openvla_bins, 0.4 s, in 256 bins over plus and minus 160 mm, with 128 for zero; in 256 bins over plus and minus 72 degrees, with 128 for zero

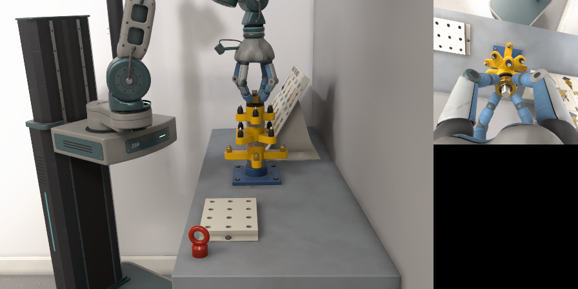R 109 -141 1260, 5 96 29, 63 -25 74, 38, tips 0 -29 157, 29 0 157, 0 28 157, -28 0 157. Base. Camera 482, -4 -96 -29

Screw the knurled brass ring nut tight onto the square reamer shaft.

128 128 129 132 206 151 37 128 128 128 128 128 128 128 128 128 128 128 128 128 128 128
